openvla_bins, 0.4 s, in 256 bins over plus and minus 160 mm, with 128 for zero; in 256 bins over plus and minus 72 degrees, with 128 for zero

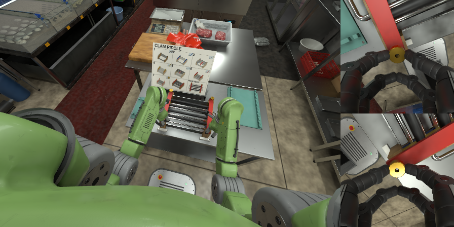R 243 106 724, 0 50 87, 69 -63 36, 18, tips 17 -17 146, 18 17 146, -18 5 141, -18 -5 142. L -61 49 756, 0 50 87, 80 52 -30, 18, tips 20 16 146, 18 -17 146, -18 -6 142, -18 4 142. Base. Head 13 60. Camera 801, 0 -50 -87

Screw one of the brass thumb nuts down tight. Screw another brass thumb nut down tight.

128 128 128 128 128 128 36 127 106 139 131 159 146 128 147 139 128 109 139 128 128 128 128 128 128 36 129 150 138 126 98 146 128 109 139 128 147 139 128 128 128 128 128
